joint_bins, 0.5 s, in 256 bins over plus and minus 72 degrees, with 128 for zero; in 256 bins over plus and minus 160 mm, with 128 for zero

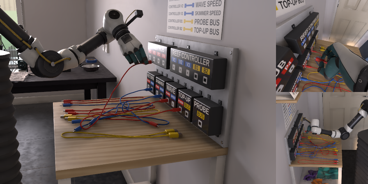R joints 34 11 83 -40 -106 114, 515 -448 199, 42 -30 -86, -56 -83 1, 1, tips 17 34 106, 19 56 108, 6 45 63, -10 43 56, -22 42 51. Torso joints 402. Base. Camera -252 -1156 373, 69 68 -26, 70 -71 1

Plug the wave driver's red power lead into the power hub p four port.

141 124 100 128 140 134 0 129 130 127 128 127 127 128 128 128 128 128 128 128 128 128 128 128 128 128
